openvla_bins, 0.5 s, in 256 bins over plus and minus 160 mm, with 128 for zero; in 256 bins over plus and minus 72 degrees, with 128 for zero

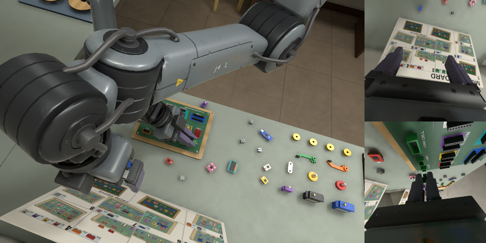R 25 58 705, 62 53 58, 29 -84 45, 11. L -123 82 372, -8 45 89, 95 30 -6, 94. Base. Camera 703, 8 -45 -89

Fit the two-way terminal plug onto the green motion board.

126 132 136 129 128 128 0 128 128 128 128 128 128 255 128 128 128
